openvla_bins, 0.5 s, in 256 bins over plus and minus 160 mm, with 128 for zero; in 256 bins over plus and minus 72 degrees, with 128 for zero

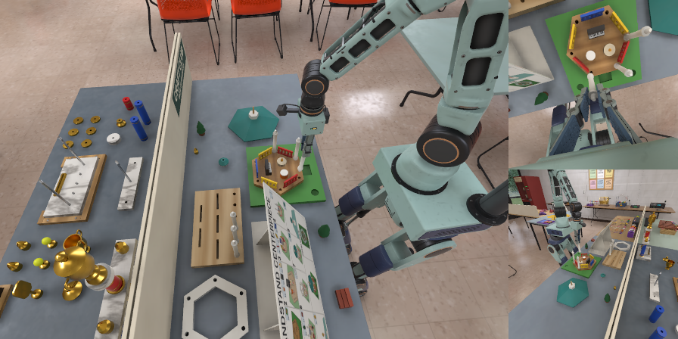R 170 -68 891, 7 55 83, -8 -83 56, 17. Base. Camera 1659, -2 -58 -82

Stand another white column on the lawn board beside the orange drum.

128 130 131 129 131 126 13 128 128 128
